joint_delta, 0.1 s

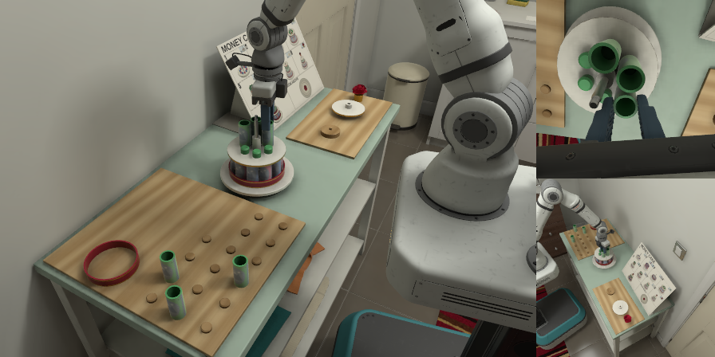R joints 21 30 116 1 34 -26, 524 -170 913, -1 0 -100, 7 -100 0, 26. Torso joints 530. Base. Camera 238 690 1447, 25 -75 -62, -95 -32 0

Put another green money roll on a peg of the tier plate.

R501499502502498498498 B500500500
